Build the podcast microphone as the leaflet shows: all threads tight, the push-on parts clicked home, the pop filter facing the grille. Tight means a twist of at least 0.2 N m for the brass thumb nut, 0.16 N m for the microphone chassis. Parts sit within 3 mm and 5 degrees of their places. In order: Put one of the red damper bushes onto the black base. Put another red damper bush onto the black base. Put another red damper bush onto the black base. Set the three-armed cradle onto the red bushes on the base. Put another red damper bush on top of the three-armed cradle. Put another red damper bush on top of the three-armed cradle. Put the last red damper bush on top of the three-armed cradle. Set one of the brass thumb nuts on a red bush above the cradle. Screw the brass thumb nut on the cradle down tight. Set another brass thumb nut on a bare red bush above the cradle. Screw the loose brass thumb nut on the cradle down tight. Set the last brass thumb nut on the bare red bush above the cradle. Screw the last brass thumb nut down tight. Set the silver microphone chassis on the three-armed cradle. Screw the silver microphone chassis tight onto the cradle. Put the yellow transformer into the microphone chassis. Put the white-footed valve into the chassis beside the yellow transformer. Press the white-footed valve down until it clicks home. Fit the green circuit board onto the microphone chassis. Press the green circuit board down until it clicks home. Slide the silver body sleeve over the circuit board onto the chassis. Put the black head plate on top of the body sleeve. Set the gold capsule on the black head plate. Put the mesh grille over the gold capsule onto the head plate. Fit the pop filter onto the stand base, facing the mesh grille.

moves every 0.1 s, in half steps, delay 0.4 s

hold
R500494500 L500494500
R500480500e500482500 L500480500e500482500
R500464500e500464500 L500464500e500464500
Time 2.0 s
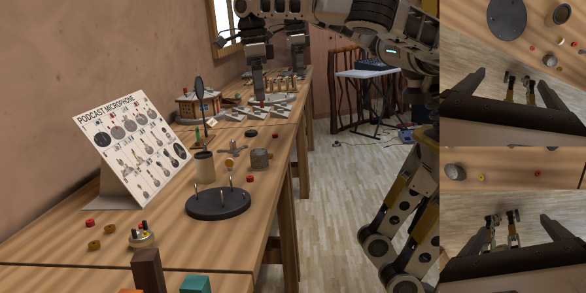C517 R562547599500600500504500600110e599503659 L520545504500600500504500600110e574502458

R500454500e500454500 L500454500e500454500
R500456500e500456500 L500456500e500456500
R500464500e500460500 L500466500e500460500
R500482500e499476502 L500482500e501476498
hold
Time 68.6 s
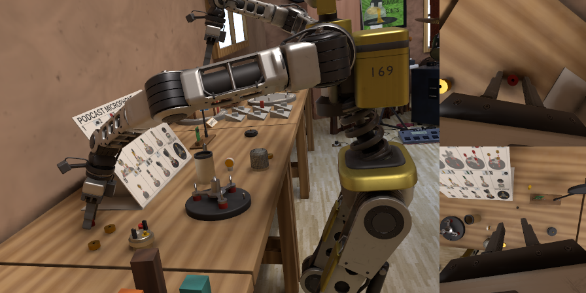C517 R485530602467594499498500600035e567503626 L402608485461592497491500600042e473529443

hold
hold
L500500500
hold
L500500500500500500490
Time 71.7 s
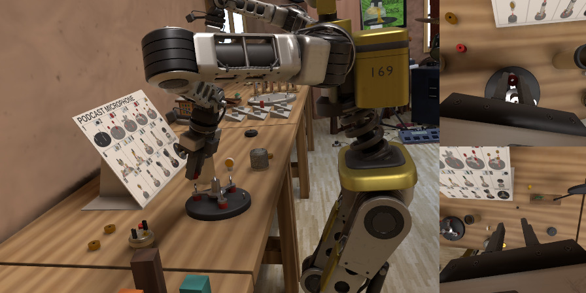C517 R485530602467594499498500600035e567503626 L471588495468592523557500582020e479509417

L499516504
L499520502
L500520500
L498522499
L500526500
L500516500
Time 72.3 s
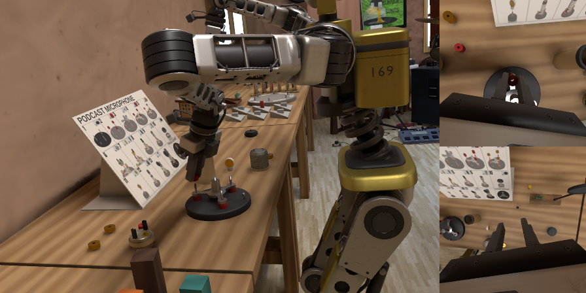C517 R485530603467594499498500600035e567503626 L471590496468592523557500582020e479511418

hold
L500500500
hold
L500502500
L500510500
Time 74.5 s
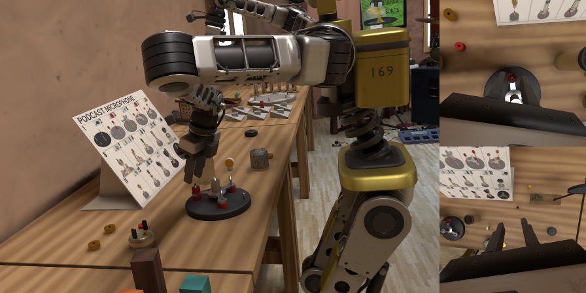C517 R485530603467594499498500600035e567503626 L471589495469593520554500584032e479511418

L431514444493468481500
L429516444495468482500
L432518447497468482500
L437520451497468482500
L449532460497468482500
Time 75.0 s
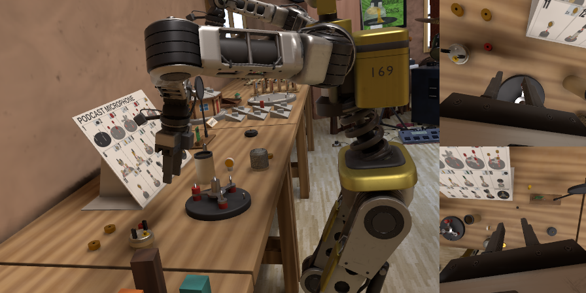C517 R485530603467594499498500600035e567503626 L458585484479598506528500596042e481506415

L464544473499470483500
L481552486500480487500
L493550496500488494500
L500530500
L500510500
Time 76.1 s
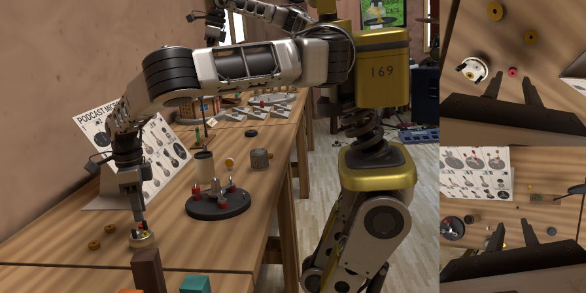C517 R485530603467594499498500600035e567503626 L440600471500600500491501600042e479517417

L500532500
L500524500
L500514500
hold
hold
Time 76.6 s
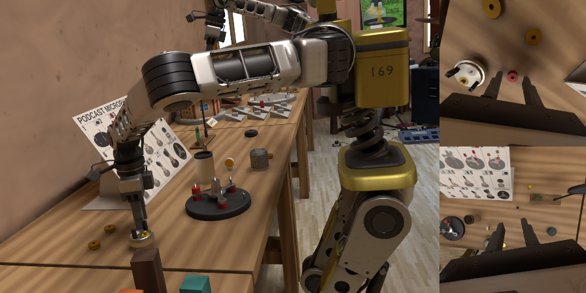C517 R485530603467594499498500600035e567503626 L440605471500600500491500600042e478519418

L502500501500500500472
hold
hold
hold
hold
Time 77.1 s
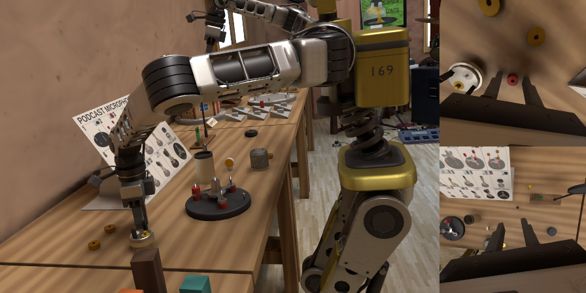C517 R485530603467594499498500600035e567503626 L440609471500600500491500600042e478520419

hold
L502474501500502500490
L510448501500504500500
L536434506500510500500
L562436510500514500500
L580446511500516500500
L590458514500516500500
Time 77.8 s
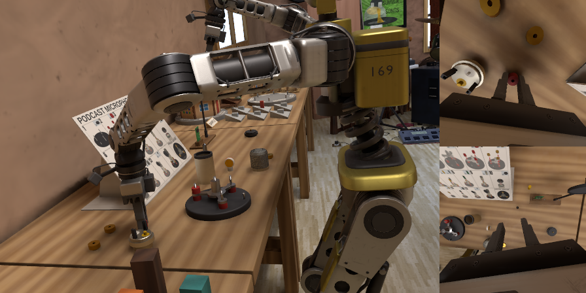C517 R485530603467594499498500600035e567503626 L440605471500600500492500600020e478519418

L592464514500516500500e516470482
L592464514499516498500e512472487
L594464515499518498500e509480490
L594466515501518498500e507482496
L592480514501518498500
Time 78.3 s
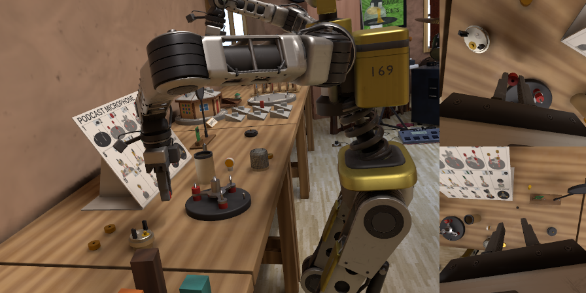C517 R485530603467594499498500600035e567503626 L459591474499600501505499600020e483511410

L586500512501518498500
L555526510500512500500
L524542505500506500500
L506532502
hold
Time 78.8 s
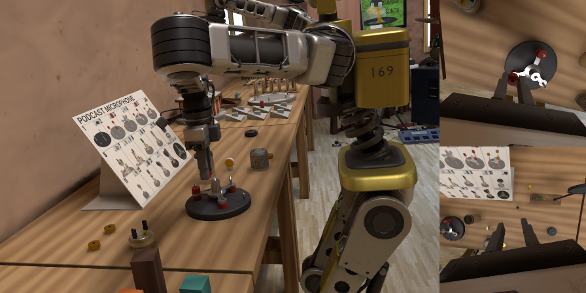C517 R485530603467594499498500600035e567503626 L484583477500600501521500598020e485505408

hold
hold
hold
hold
L498508499
L498518499
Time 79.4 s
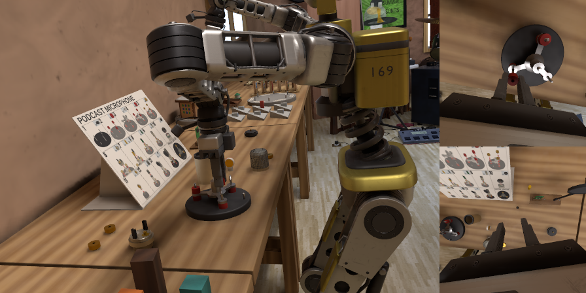C517 R485530603467594499498500600035e567503626 L489589478500600501526500597020e483508411

L500522500
L500520500
L500522500
L499524502
L499518502
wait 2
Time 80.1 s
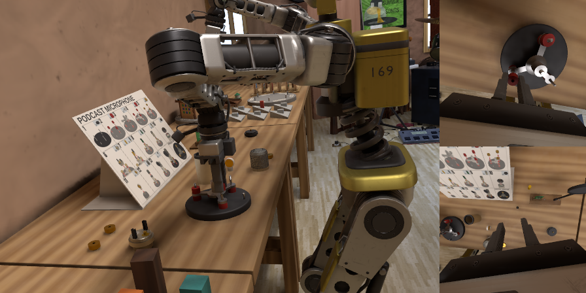C517 R485530603467594499498500600035e567503626 L489593478500600500526500597020e482511412

hold
L500510500e498500508
L500518500
L500514500
hold
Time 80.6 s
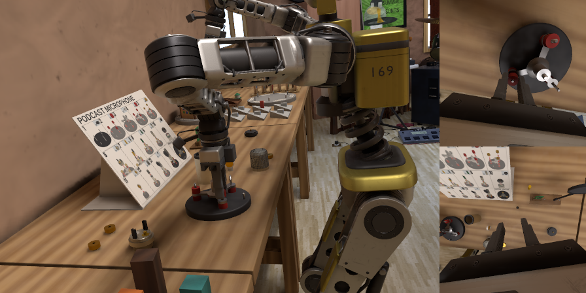C517 R485530603467594499498500600035e567503626 L489597478500600500526500597020e481513413

hold
hold
R506532487502510494507 L500502500500500500512
R510566472501520488500 L500498500
R514588460498526485500e485506500 L500478500
R515598456496530484500e482506499 L498452499
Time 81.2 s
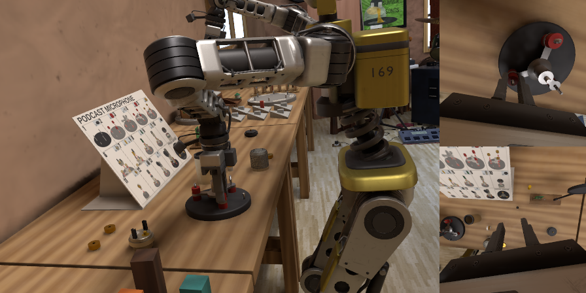C517 R485530603467594499498500600035e567504626 L489599478500600501526500597020e481513414

R517602455496530484500e474506497 L495434496501500502500
R517602455496530484500e468514497 L488426492501502504500
R517602455496530484500e462516495 L470420483502504507500
R517602455494530486500e459518492 L456418473502504509500
R516602453494528486500 L446420463503504511500
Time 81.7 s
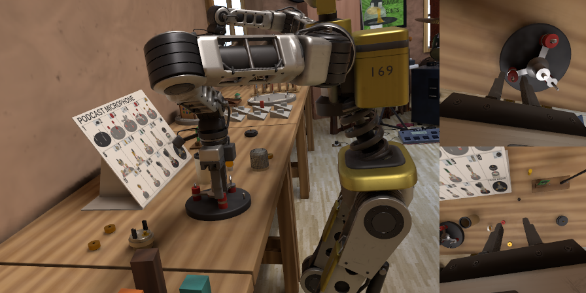C517 R487544596475597504513500599042e564505626 L489596478500600501526500597032e482510412

R515602454493526488500 L441422460503504511500
R513602462493524488500 L437426459503504511500
R511600470493522490500 L436426461503504511500
R508586481495514494500 L437428459502504513500
R504566493499506498500e481522492 L437426459502504513500
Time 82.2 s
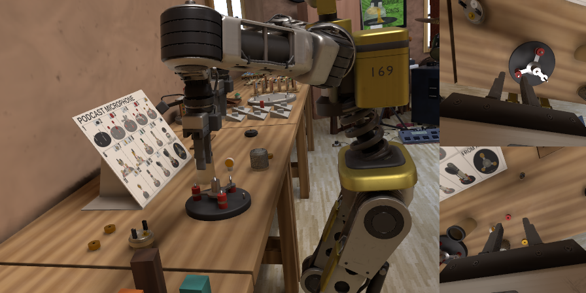C517 R492575583492600504543499590042e553509624 L480573473492600503528499596032e491502401

R501536498500502500500e491508495 L437426459502506513500e525496480
L439426459504506514500e520492487
L439426459504504514500e518490489
L439428459505504512500
L445436465503504511500
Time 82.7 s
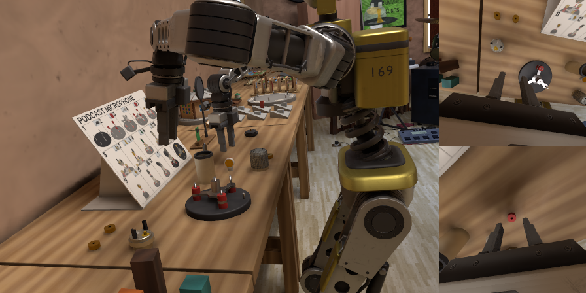C517 R495599576501600501556499583042e544518621 L463553462481598507532500595032e501502391

L456450471504504509500
L475472485502502507500
L491492495
hold
hold
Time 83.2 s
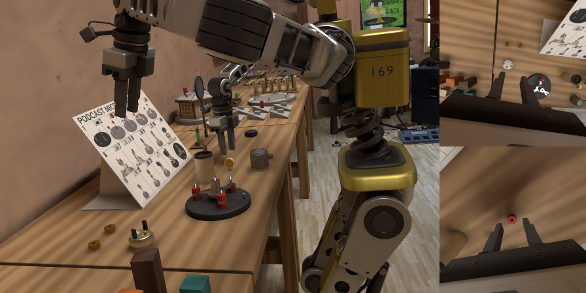C517 R495600576500600501556499583042e544518621 L447534451471595512537499593032e505500389

hold
hold
hold
R501500502
hold
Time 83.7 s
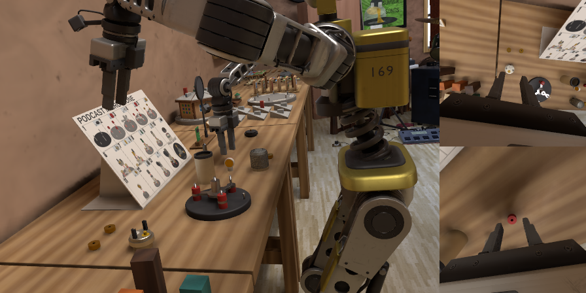C517 R495600576500600501556499583042e544518621 L444530449469594513538500593032e505500388

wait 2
R499514498
R499530498498500499500
R499536496
R499532496
R499524498
R500514500
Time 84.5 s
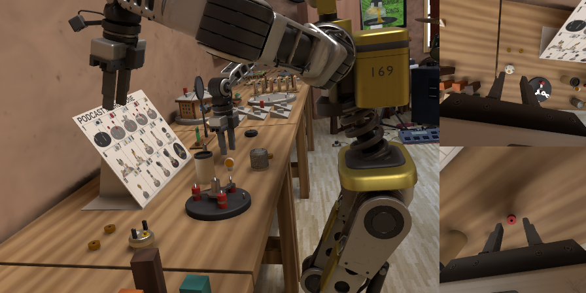C517 R495601576500600501556499583042e544519621 L444530449469594513538500593032e505500389

R500506500
hold
hold
R500500500499500502472
hold
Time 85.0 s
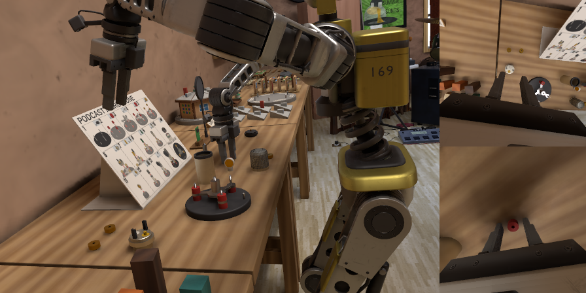C517 R494609575501600500556500583042e541522620 L444530449469594513538500593032e505500389

hold
hold
hold
hold
R501472498500496500490
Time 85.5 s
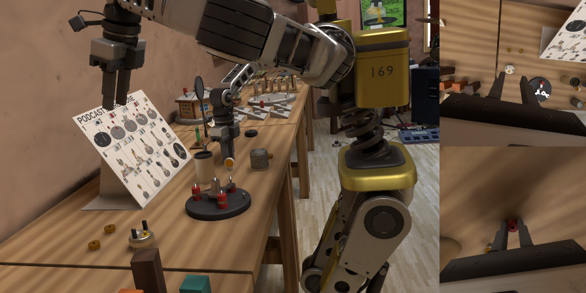C517 R494609575500600500556501583021e542522620 L444530449469594513538500593032e505500389

R501444490500492500500
R502428465500484500500
R505432439500476500500
R505444418500474500500e453468470
R506460406500476500500
R508472400501478498500
R507476398498478499500
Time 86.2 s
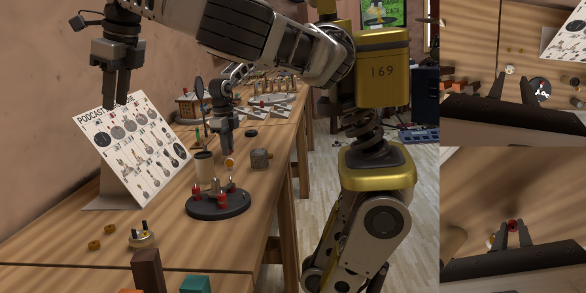C517 R495599572499600499551501586021e542518621 L444530449469594513538500593032e505500389

R505478397498478499500
R502478399500478500500
R498478399500476500500e437486423
R496478399498476499500e444488421
R494478398498476499500e449490417
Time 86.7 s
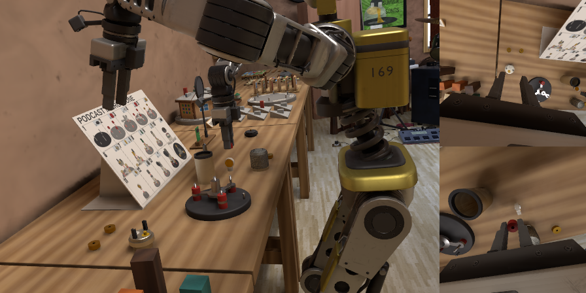C517 R496589550500600500533500594021e527513610 L444530449469594513538500593032e505500389

R494482398498474499500
R494496400499474502500
R493514408499474502500
R496536443498482499500
R497546476498492499500
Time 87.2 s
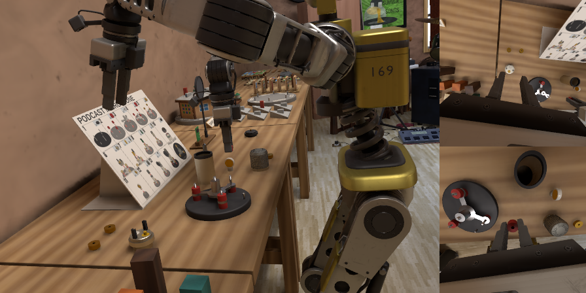C517 R496582520500600500509500600021e511510589 L444530449469594513538500593032e505500389

R499532496
R500512500
hold
hold
R499508502
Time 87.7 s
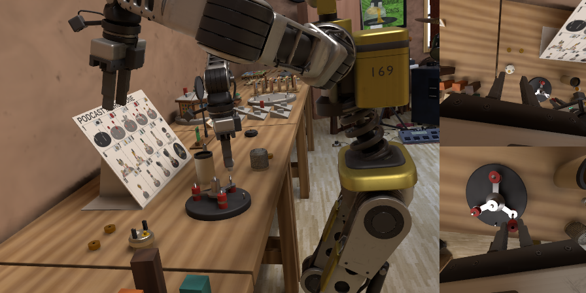C517 R495588502501600499491501600021e504514571 L444530449469594513538500593032e505500389

R499518502
R499522502
R499520502
R500522500
R500526500
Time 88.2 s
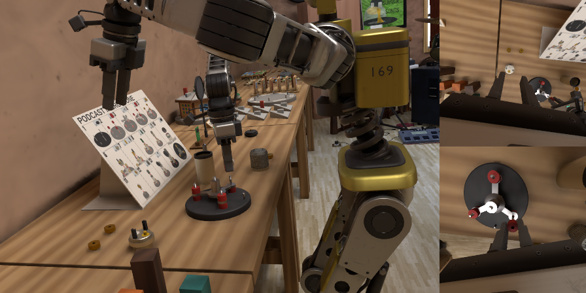C517 R495589501500600499491501600021e504516571 L444530449469594513538500593032e505500388

R500518500 L500500500
R500506500
hold
hold
R499504504
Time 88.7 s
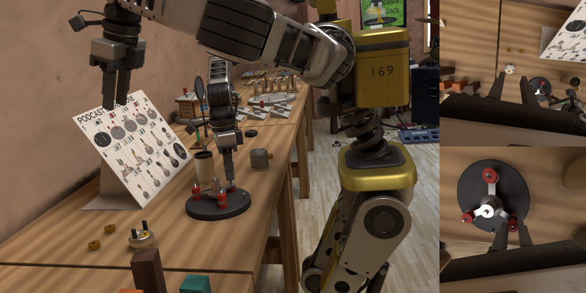C517 R495596502500600499491501600021e503519571 L444530449469594513538500593032e505500388

hold
R499502502
R499502498
R500502500
R499504504
hold
R499502502
hold
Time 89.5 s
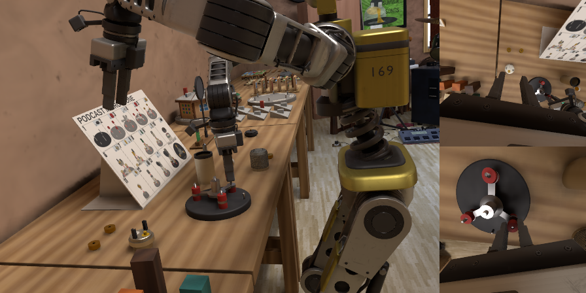C517 R495596502500600499491501600021e503519570 L444530449469594513538500593032e505500388

hold
hold
R499510502
R499520502
R499516502
hold
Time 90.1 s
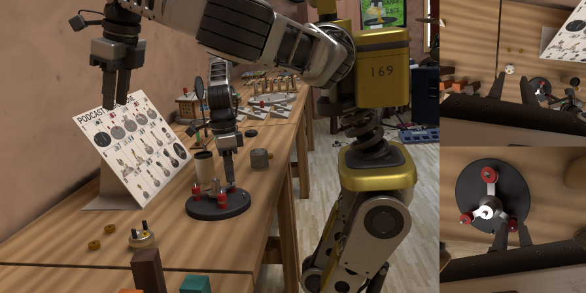C517 R495597502500600499491501600021e503520571 L444530449469594513538500593032e505500388

R499502502
hold
R499500502500500500512
hold
R500500500
hold
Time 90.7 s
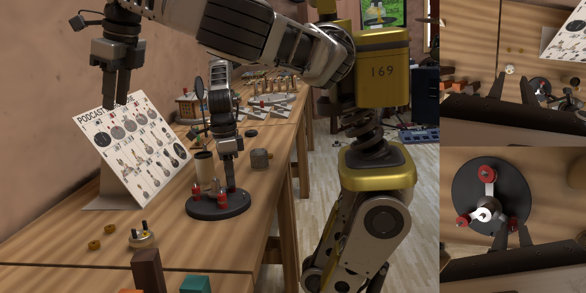C517 R495599502500600499491501600021e503521570 L444530449469594513538500593032e505500388

R501496498
R500474500
R498450499
R498442501501510502500
R497444503501520504500
R493450508500530506500
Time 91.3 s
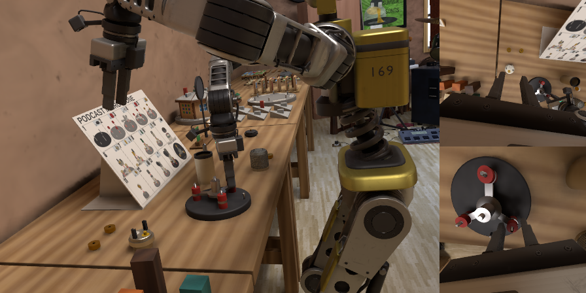C517 R495599502500600499491501600033e503521570 L444530449469594513538500593032e505500388

R490458514500536506514e507464510
R486464519500538506500
R483468524502538507500
R479472529502538507500
R478476531502538507500
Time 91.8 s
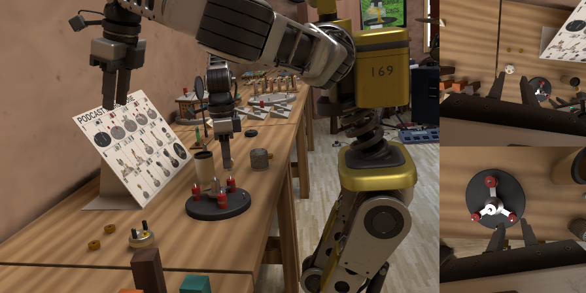C517 R494585503497600499504501600033e504513573 L444530449469594513538500593032e505500388

R477480535504538507500
R474482538504536507500
R473486542504536507500
R475488545505538506500
R483492545505538506500
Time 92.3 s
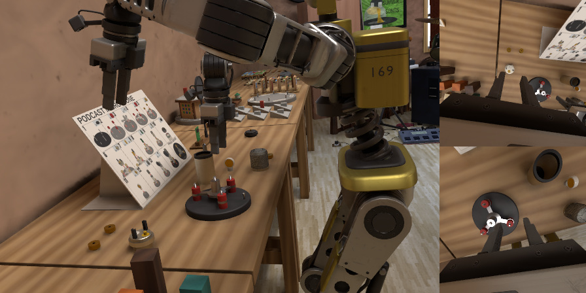C517 R489577509491600503539501592047e507506577 L444530449469594513538500593032e505500388

R489494547507538506500
R498498549507536504500
R506500550507536504500
R516504553507538504500
R522506552507538504500
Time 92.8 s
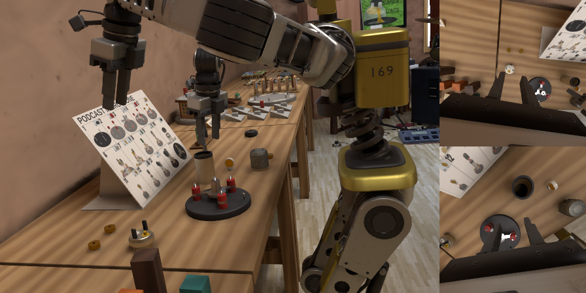C517 R483573521487599511568501573047e509502582 L444530449469594513538500593032e505500388

R532510555505538504500e521490529
R540512557506538502500
R548516558506536502500
R556518558508536502500
R564520560508538500500
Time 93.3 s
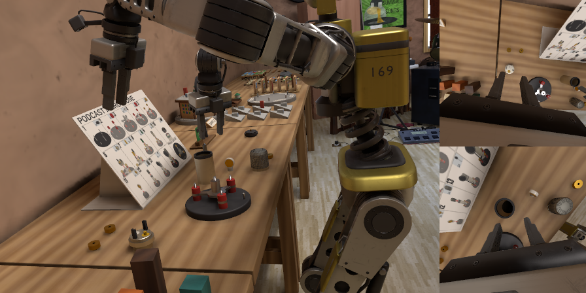C517 R485573533488597520588500548047e513500589 L444530449469594513538500593032e505500388

R569522562507538498500
R572526560506538500500
R574530559506538500500
R576532560507538498500e538512540
R574534559507538498500
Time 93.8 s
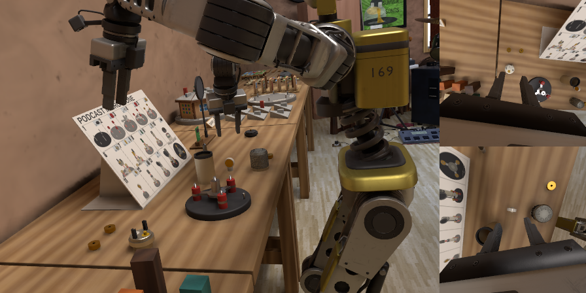C517 R499578550496595530599501512047e520500599 L444530449469594513538500593032e505500389

R569542556507538498500
R563552549507534498500e538548540
R541556533505524497500e523558528
R519552514502512499500e510558515
R505534504e503540505
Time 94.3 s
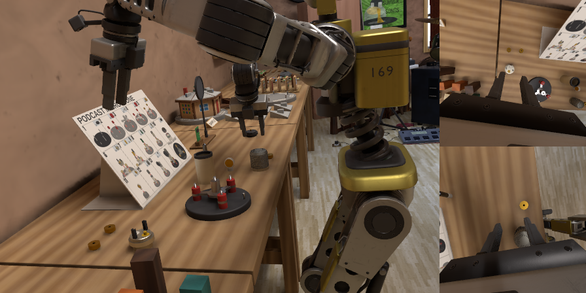C517 R519586566508594535597501477047e531504611 L444530449469594513538500593032e505500388

Re500514500
R500500500500500500500
hold
R498502499
R498516499
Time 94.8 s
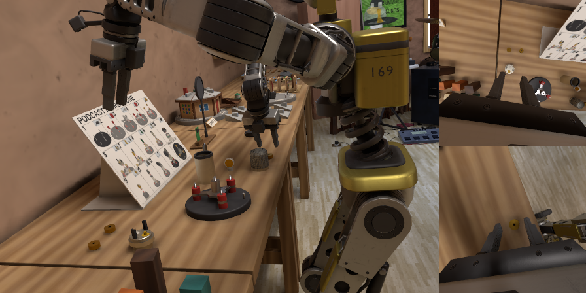C517 R528599574516592535591500459047e536517617 L444530449469594513538500593032e505500388

R501530498
R501536498501500498500e494532498 Le500500500
R500532500e502540501
R500524500
R500514500
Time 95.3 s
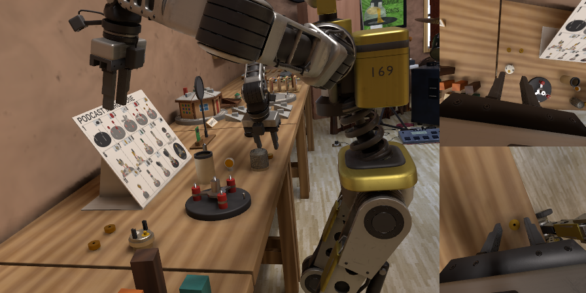C517 R528601574516592536591500459047e536517617 L444530449469594513538500593032e505500388

hold
hold
R500500500500500500471
hold
hold
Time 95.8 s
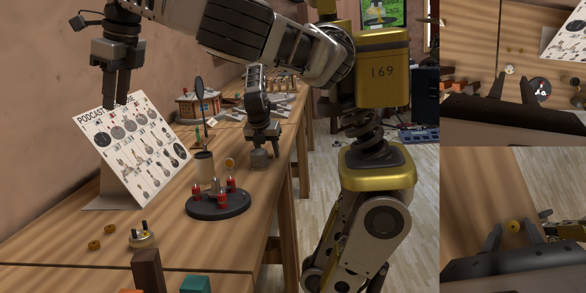C517 R528608574517592536591500459047e535524616 L444530449469594513538500593032e505500388

hold
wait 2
R497474497500494500500
R491448495500486500500
R479440492500476500500
R468448487501466498500
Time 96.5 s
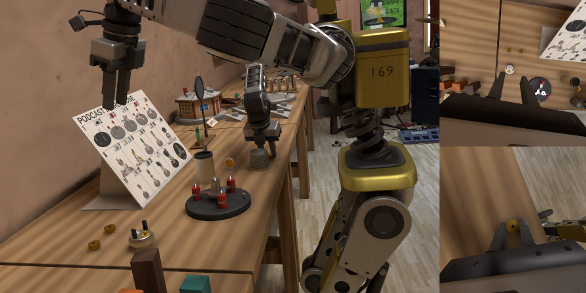C517 R528608574517592536591500459026e535524616 L444530449469594513538500593032e505500388

R461456483502462499500
R462460481502462501500
R460462480502462501500
R458466481502462501500
R458468481502464501500
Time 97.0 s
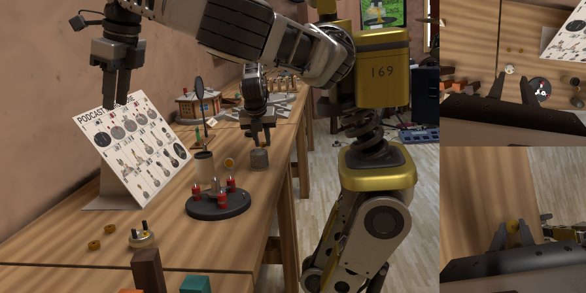C517 R523595571509592539598499478026e534518615 L444530449469594513538500593032e505500388

R458470479502464501500e483470480
R459470478502462501500
R457472475502462501500
R456474471500462500500
R458476467500462500500
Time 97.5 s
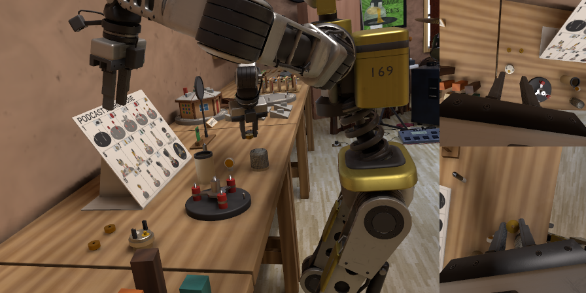C517 R512586566495591541599500513026e528511610 L444530449469594513538500593032e505500389

R457478461500462500500
R458480457502462501500
R458482450499462502500
R457484446499462502500
R458488438500464500500
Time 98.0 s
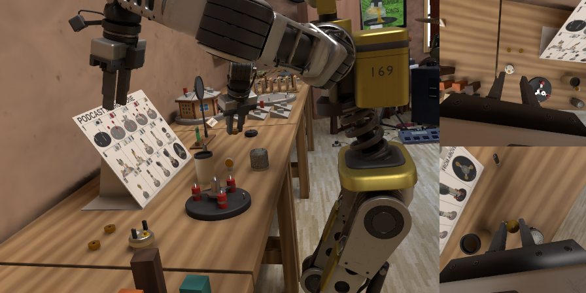C517 R501579558481591537588499547026e524505605 L444530449469594513538500593032e505500388

R460492430500464500500
R460496422498462499500e470494452
R460500415498462499500
R460504407498462499500
R463508400499462498500
